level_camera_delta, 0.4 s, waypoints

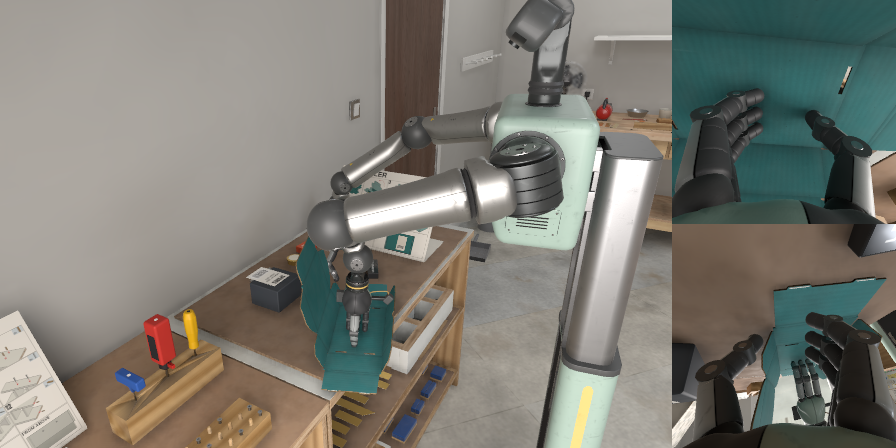R 10 776 1351, 7 87 -49, 99 -12 -8, 49, tips 0 -34 145, 23 33 146, 0 33 147, -23 33 147. L 28 804 1085, -4 100 2, -14 1 -99, 50, tips 0 35 145, 23 -31 146, 0 -33 147, -23 -33 147. Base. Camera 1654, -1 40 92, 100 3 0

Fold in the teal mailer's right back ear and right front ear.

R499501501500500500501t500500501i500500501m500500500r500500500 L498501500500500500499t500499500i500490502m500500500r500501500 B500500500
